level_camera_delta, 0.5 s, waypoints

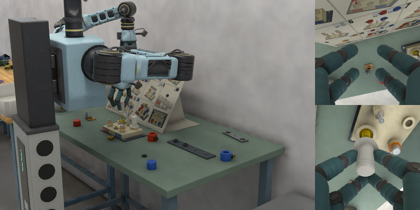R -166 476 1714, -20 97 11, -49 0 -87, 15, tips 19 -18 131, 19 14 131, -19 7 130, -19 -4 130. L -133 321 1922, 0 100 0, 35 0 -94, 24, tips 19 20 131, 19 -20 131, -19 -19 131, -19 19 131. Base. Camera 1354, 0 27 96, 100 1 0

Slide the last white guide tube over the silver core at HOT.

R499508499500500499485t500509497i500488496m500488494r500512493 L500500500500500500501t500500501i500500500m500500500r500500500
